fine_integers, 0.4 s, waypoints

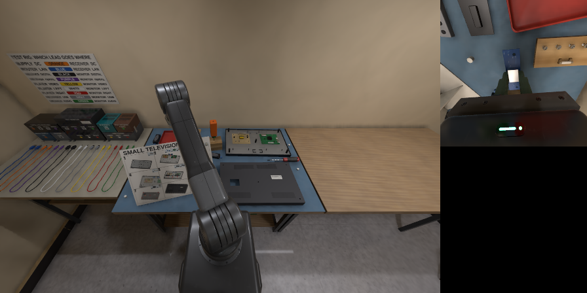R 661 188 55, -2 -18 -98, 99 -10 0, 21. Base. Head 0 45. Camera -86 1 757, 71 0 -71, 0 -100 0
66062,18820,5466,22370,20234,-1988,2104,0,0,0,10,7852

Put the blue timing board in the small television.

67064,20919,10968,22276,20331,-1929,46,5,-5,-2,7,7852
